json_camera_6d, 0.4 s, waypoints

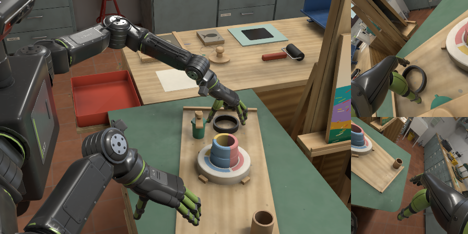R -21 201 871, 0 81 58, 100 -4 6, 96, tips 15 -12 123, 21 106 124, 4 106 125, -13 107 122, -28 104 102. L 174 12 1433, 0 81 58, -100 -2 3, 96, tips 15 13 123, 24 -106 124, 6 -106 125, -10 -40 66, -21 -39 60. Base. Camera 884, 0 -81 -58
{"right": {"position": [-0.021, 0.201, 0.871], "rotation": [-0.072, -0.582, 0.810, 0.997, -0.044, 0.057], "gripper": 0.096, "thumb": [0.015, -0.012, 0.123], "index": [0.021, 0.106, 0.124], "middle": [0.004, 0.106, 0.125], "ring": [-0.013, 0.107, 0.122], "little": [-0.028, 0.104, 0.102]}, "left": {"position": [0.174, 0.012, 1.433], "rotation": [-0.041, 0.583, -0.811, -0.999, -0.024, 0.033], "gripper": 0.096, "thumb": [0.015, 0.013, 0.123], "index": [0.024, -0.106, 0.124], "middle": [0.006, -0.106, 0.125], "ring": [-0.010, -0.040, 0.066], "little": [-0.021, -0.039, 0.060]}, "base": [0.000, 0.000, 0.000]}

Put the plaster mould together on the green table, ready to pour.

{"right": {"position": [-0.021, 0.201, 0.871], "rotation": [-0.072, -0.582, 0.810, 0.997, -0.044, 0.057], "gripper": 0.096, "thumb": [0.015, -0.012, 0.123], "index": [0.021, 0.106, 0.124], "middle": [0.004, 0.106, 0.125], "ring": [-0.013, 0.107, 0.122], "little": [-0.028, 0.104, 0.102]}, "left": {"position": [0.174, 0.017, 1.438], "rotation": [-0.041, 0.590, -0.806, -0.999, -0.032, 0.028], "gripper": 0.092, "thumb": [0.015, 0.006, 0.124], "index": [0.024, -0.099, 0.125], "middle": [0.006, -0.101, 0.125], "ring": [-0.010, -0.040, 0.065], "little": [-0.021, -0.039, 0.059]}, "base": [0.000, 0.000, 0.000]}
